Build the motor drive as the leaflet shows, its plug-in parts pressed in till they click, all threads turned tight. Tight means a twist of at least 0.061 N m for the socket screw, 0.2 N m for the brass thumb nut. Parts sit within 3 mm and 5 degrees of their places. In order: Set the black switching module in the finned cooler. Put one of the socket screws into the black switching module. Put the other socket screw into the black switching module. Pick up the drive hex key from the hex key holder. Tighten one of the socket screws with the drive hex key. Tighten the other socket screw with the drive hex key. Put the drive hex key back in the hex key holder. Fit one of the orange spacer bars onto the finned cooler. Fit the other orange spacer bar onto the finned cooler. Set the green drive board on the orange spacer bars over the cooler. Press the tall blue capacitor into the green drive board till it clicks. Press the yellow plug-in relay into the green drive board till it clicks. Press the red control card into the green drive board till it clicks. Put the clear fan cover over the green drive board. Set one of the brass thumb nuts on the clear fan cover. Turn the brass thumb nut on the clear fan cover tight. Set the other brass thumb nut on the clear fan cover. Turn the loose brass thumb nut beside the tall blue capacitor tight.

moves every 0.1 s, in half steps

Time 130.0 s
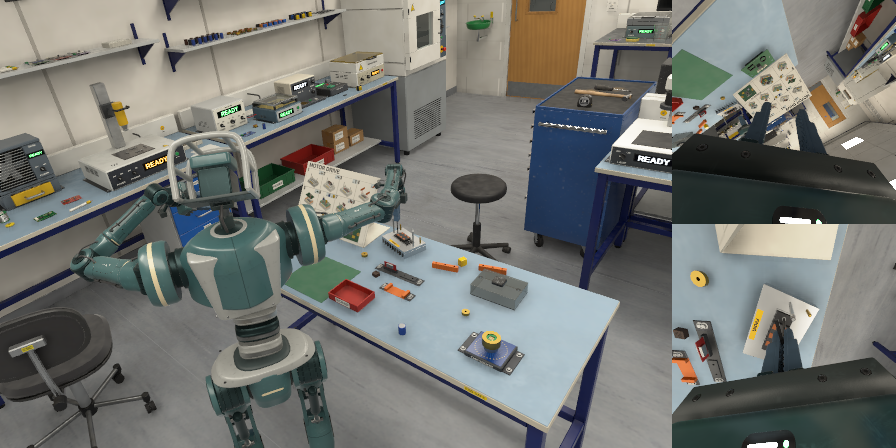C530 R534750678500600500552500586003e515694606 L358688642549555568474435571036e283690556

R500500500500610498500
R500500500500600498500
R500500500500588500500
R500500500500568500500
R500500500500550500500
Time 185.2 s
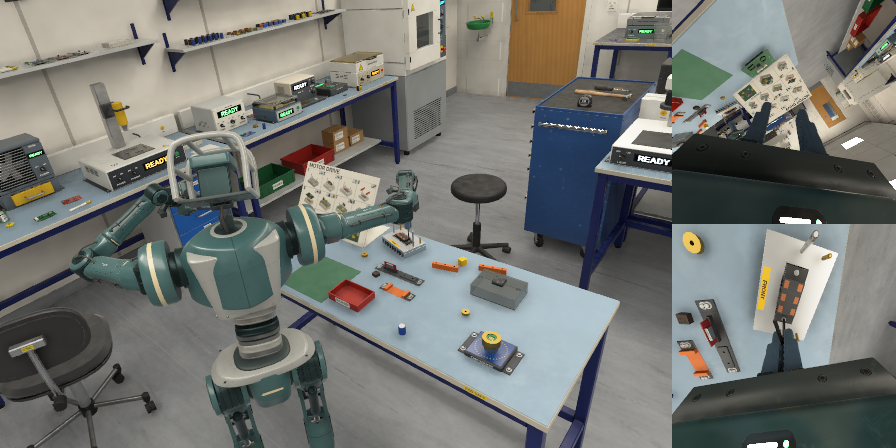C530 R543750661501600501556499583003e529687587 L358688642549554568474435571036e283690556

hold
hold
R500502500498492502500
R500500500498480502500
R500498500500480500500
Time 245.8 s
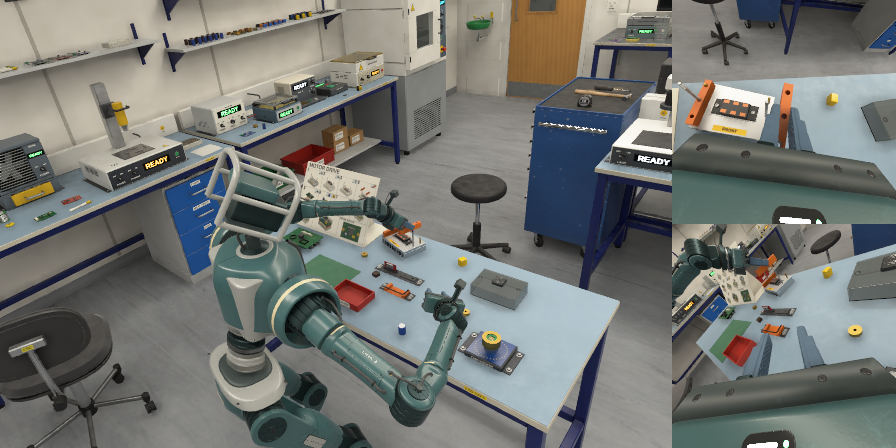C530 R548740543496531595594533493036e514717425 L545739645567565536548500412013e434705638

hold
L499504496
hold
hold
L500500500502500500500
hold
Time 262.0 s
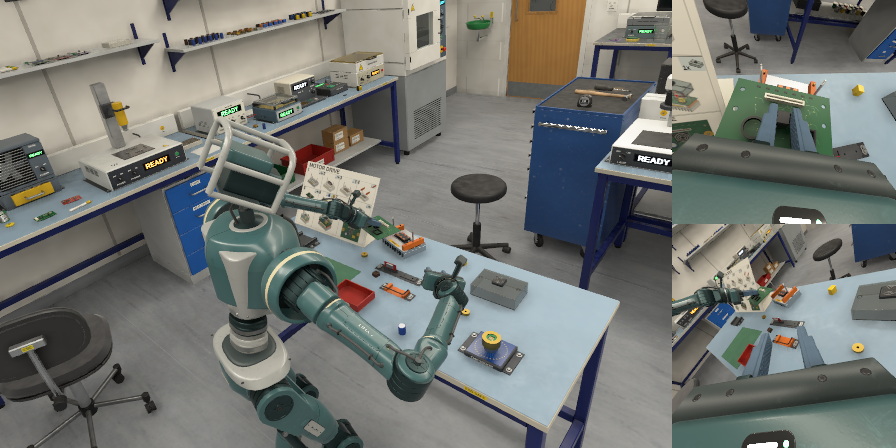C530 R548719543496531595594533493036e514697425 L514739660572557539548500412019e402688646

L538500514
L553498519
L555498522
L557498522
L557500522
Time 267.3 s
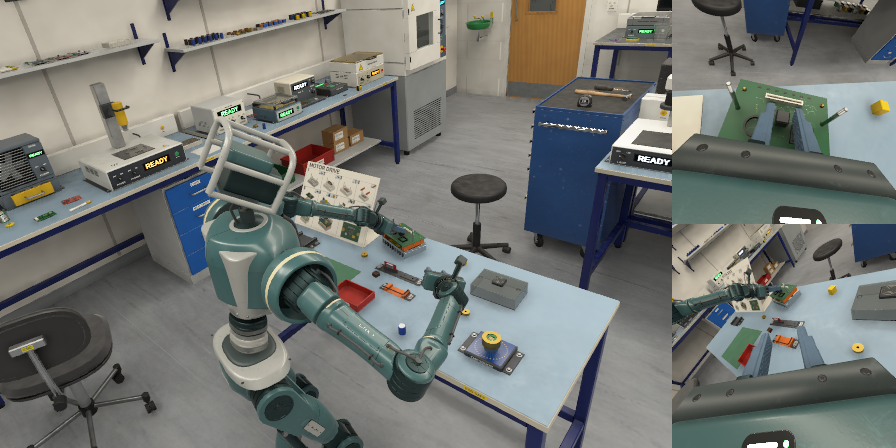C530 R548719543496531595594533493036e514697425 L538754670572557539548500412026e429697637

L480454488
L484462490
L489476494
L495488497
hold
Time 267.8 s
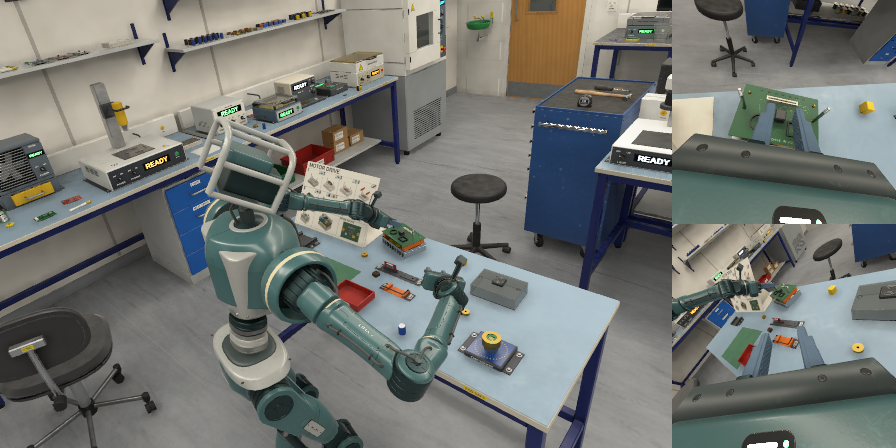C530 R548719543496531595594533493036e514697425 L534746668572557539548500412026e423693640

hold
L500500500
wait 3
L497502475500504500500
L494504448500510500500
L490508418500516500500
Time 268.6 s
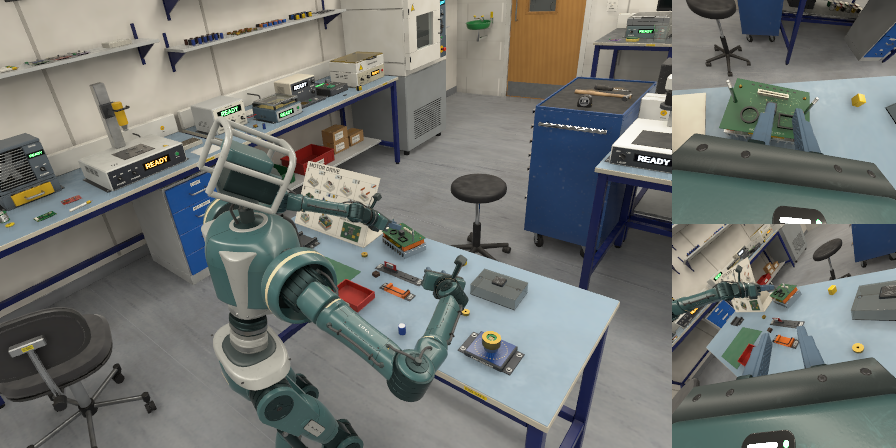C530 R548719543496531595594533493036e514697425 L534746661574557536543500410026e421693641

L486510399500518500503
L487512387500520502500
L487510387500520500503
L485512387500522500500
L485510385498522500500
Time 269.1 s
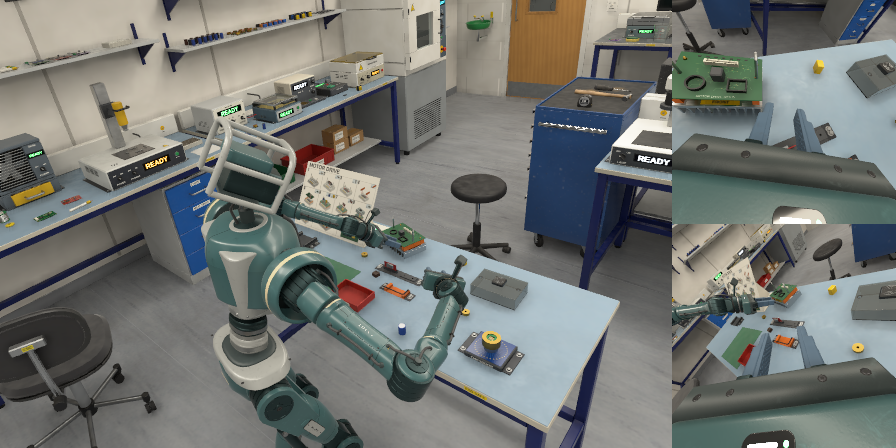C530 R548719543496531595594533493036e514697425 L530749631579557522526501404030e417697641

L487510385498520500500
L487510385500520500503
L485512387500522500500
L485510387500522500500
L485512387500520502500
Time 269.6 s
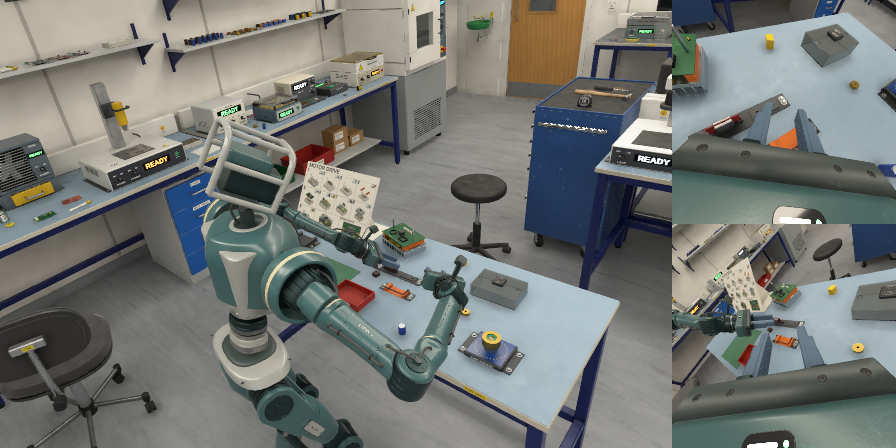C530 R548719543496531595594533493036e514697425 L526752602582557507508501400033e419702638

L485510385500520502500
L485512385500522500500
L485510387498522500503
L485510387498520500500
L485510387500520500500
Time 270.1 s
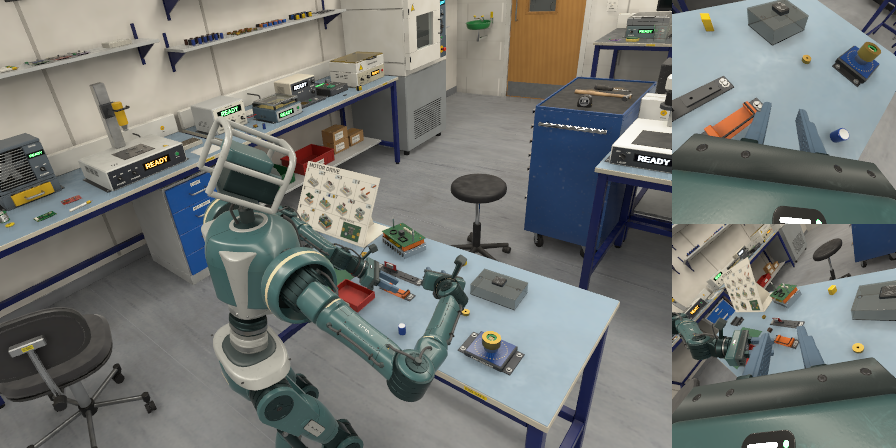C530 R548719543496531595594533493036e514697425 L522755572582557491490500401036e426709632

L483510386500520500500
L482510388500520500500
L486508401500518500500
L488508418500516500503
L492506441500512500500
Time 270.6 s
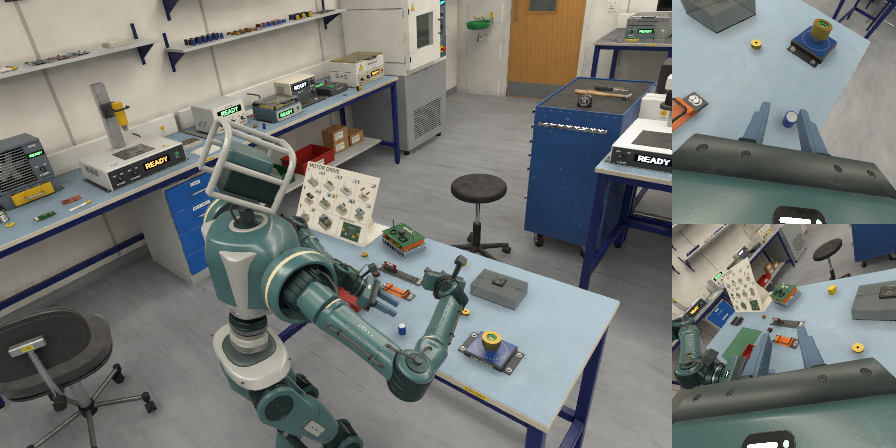C530 R548719543496531595594533493036e514697425 L519757548579557480475500403039e435715622

L494504462500508500500
L497502483
L499500494
hold
hold
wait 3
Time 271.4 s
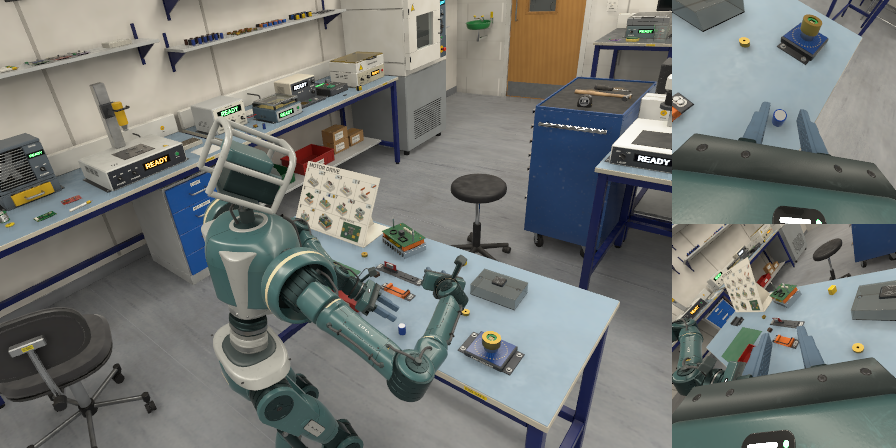C530 R548719543496531595594533493036e514697425 L518757543579557477471500404039e437716620

L506518499
L515534497
L517542495
L518536493
L515536495
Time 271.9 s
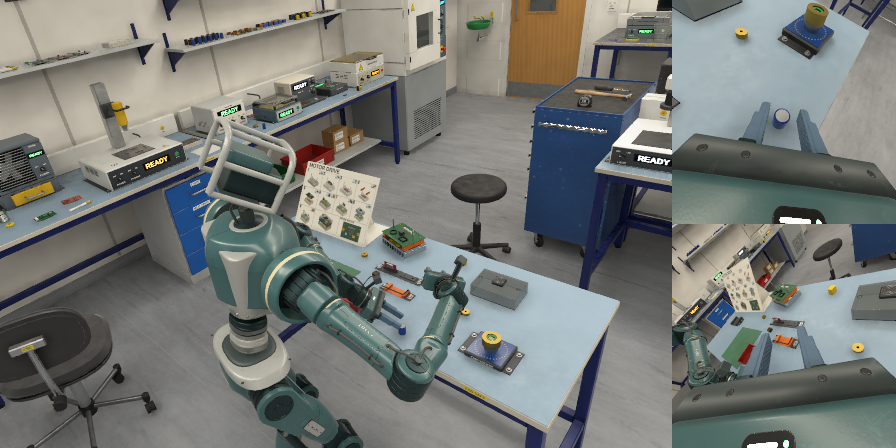C530 R548719543496531595594533493036e514697425 L522766542579557477472500404039e438719616

L513532497
L511528496
L509522498
L507512497
L502504498
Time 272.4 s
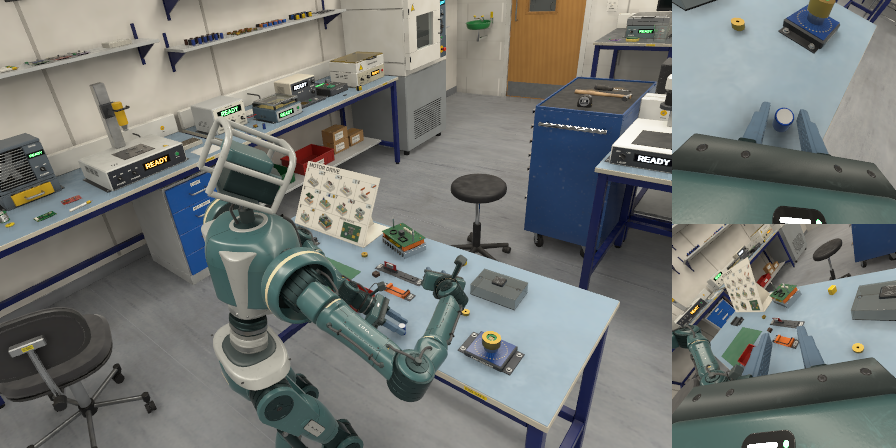C530 R548719543496531595594533493036e514697425 L524771541579557477471500404039e438722613

hold
hold
L500500500500500500461
hold
hold
hold
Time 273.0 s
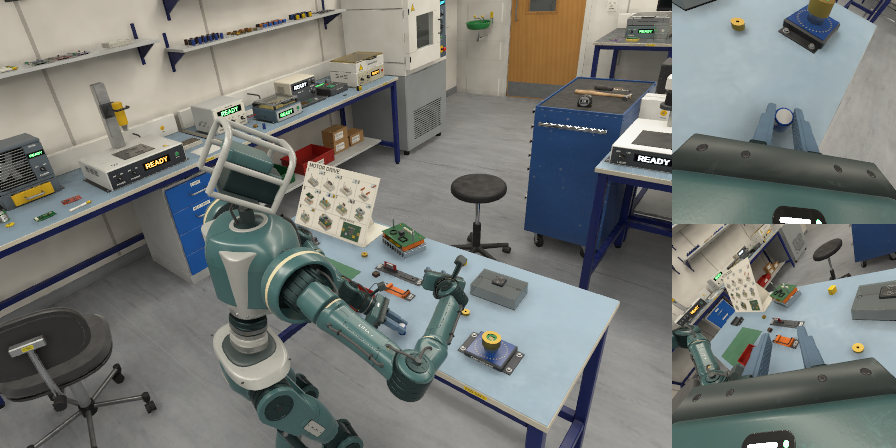C530 R548719543496531595594533493036e514697425 L524771541579557477471500404024e439722613

hold
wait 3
L500478502
L500456510500498500500
L504450542500488500500
L507458575500478500500
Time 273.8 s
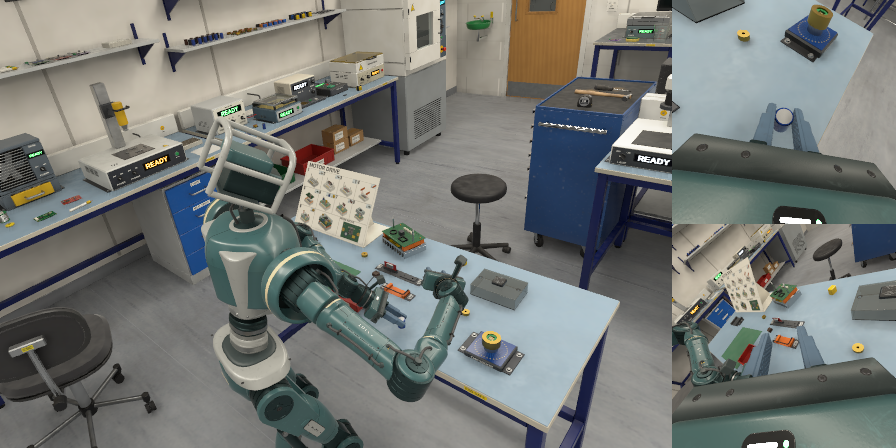C530 R548719543496531595594533493036e514697425 L524765543579557478473500404023e439719616

L508470602500472500500
L507482614500468500500
L508488620500466500500
L509486622500464500500
L507486622500464500500
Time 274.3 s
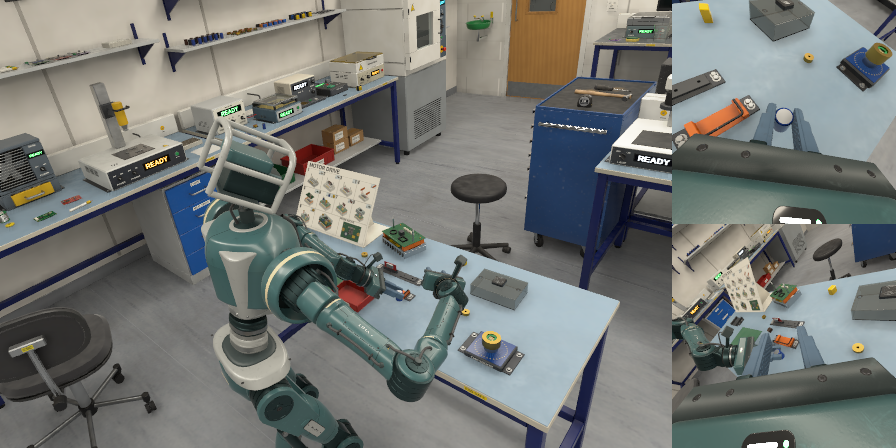C530 R548719543496531595594533493036e514697425 L526759573582557502503500400023e430714626

L508486620502466500500
L506488620502466500500
L505488622500466500500
L505488622500464500500
L505486622500464500500
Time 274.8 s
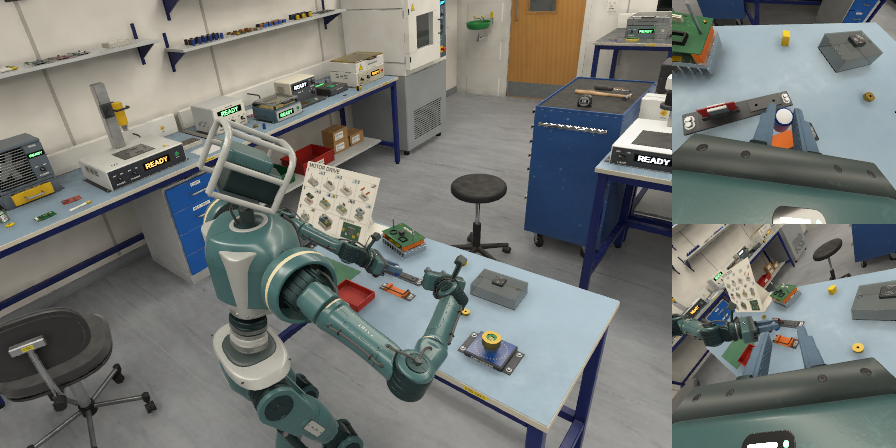C530 R548719543496531595594533493036e514697425 L528755605577557527533500406023e424710632

L504486619502466500500
L504486621502466498500
L502486619500466500500
L502488619500466500500
L502486619500466500500
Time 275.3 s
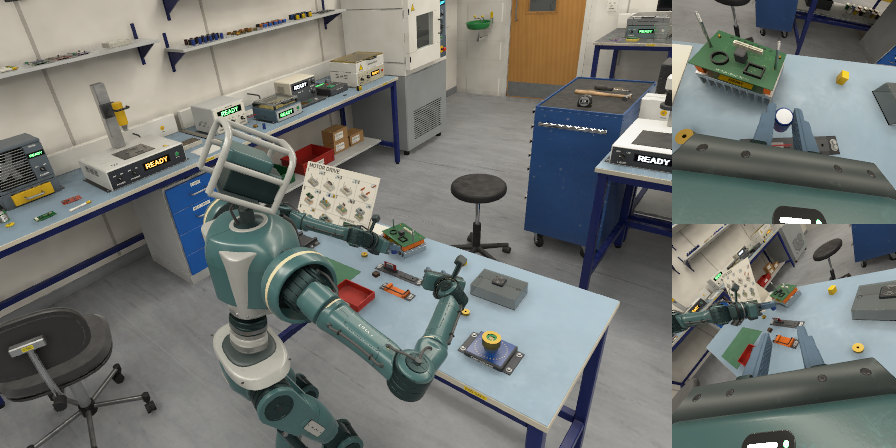C530 R548719543496531595594533493036e514697425 L528751636565557550561500420023e423706635

L502486619502466500500
L502486617502464500500
L503488615500466500500
L501492602500470500500
L498502587500474500500
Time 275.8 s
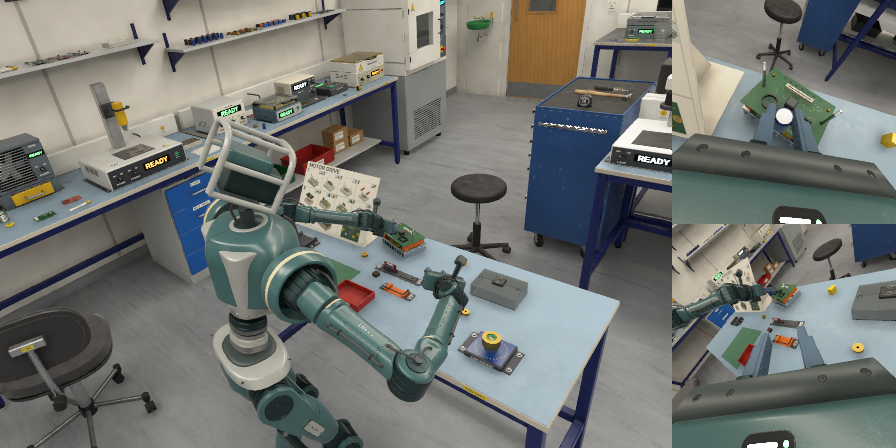C530 R548719543496531595594533493036e514697425 L529748667547557567582500442023e429703634

L502516551502484498500
L502524521
L500520502
L500508500500500500500
hold
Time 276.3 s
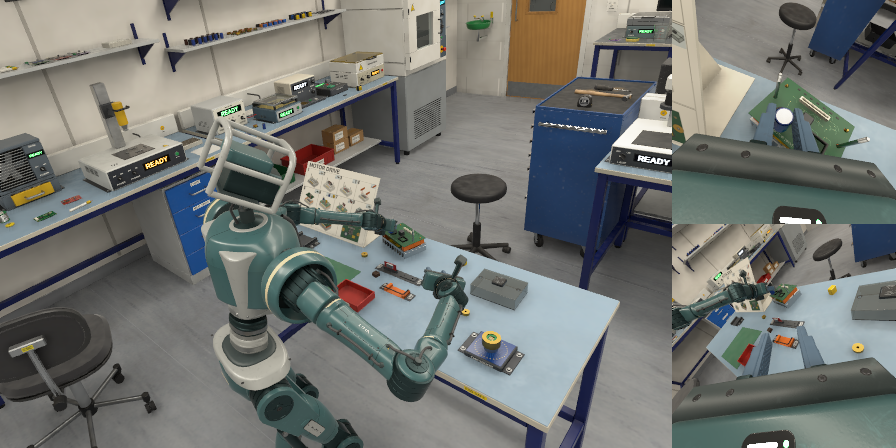C530 R548719543496531595594533493036e514697425 L529752674543556571586500448023e432705631

L500500498
hold
hold
hold
L508500512
L514498523500500502500
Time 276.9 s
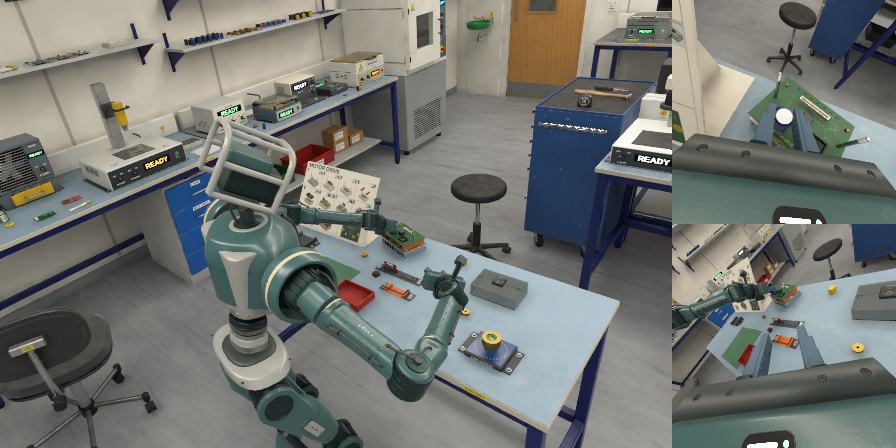C530 R548719543496531595594533493036e514697425 L529752674543556571586500448023e433704631

L514502523
L509506514
L505512505
L502512502
L498514500
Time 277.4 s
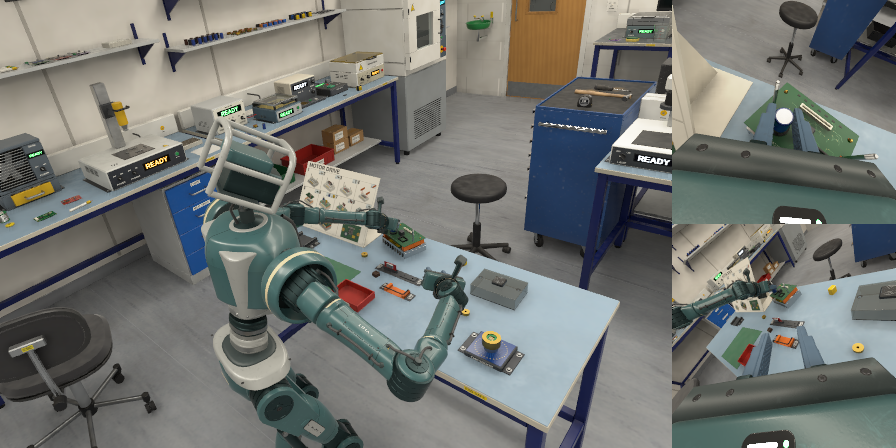C530 R548719543496531595594533493036e514697425 L532754678542557571586501448023e436704629

L500512500
L500508500
hold
hold
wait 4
L502510502498500502500
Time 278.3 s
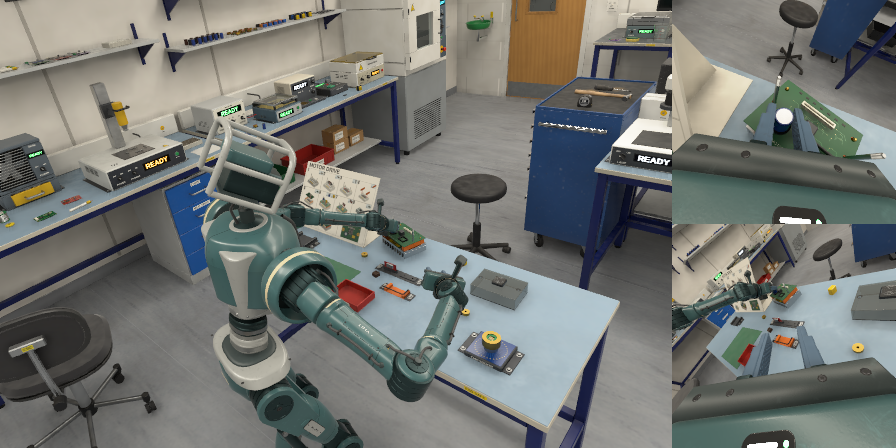C530 R548719543496531595594533493036e514697425 L531755678542557571586501448023e436705628

L501518504
L501526504495500503500
L503532505
hold
L501532504
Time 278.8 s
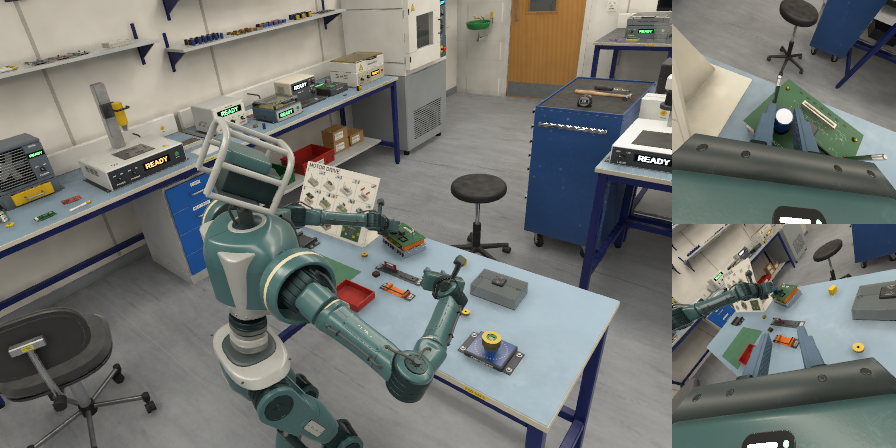C530 R547719542496531595594532494036e514697425 L532756678542558570586501448023e438705627

hold
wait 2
L502518502498500502500
L500508502
L500500500500500500500
L500496500
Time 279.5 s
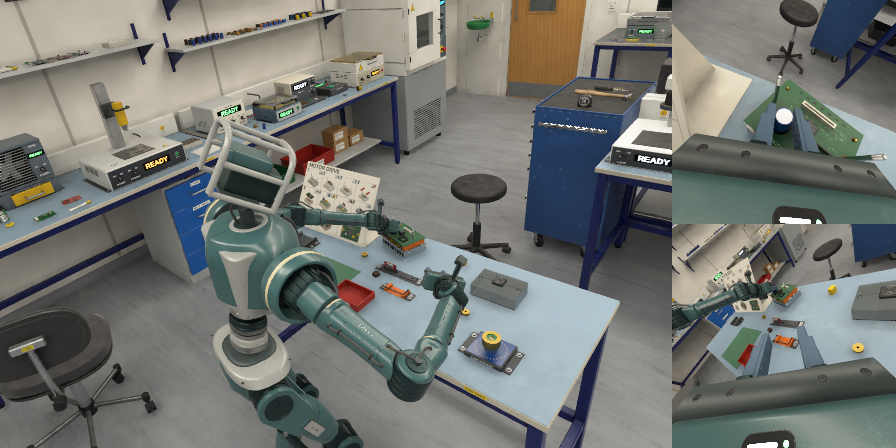C530 R548719543496531595594533493036e514698425 L532756678542557570586500449023e437705628

L500494500
hold
hold
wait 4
L500502500
L500504500500500500510
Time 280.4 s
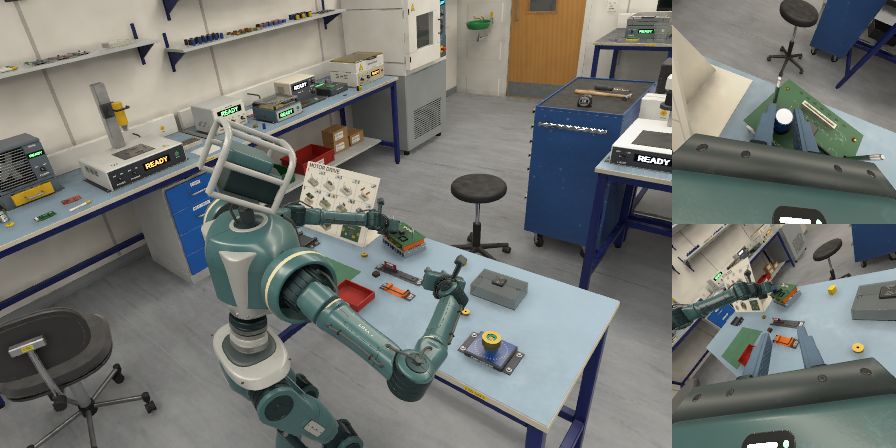C530 R548719543496531595594533493036e514697425 L532755678542558570586501448023e437705628

L500504500500500500507
L500502500
hold
L500498498
L495482493
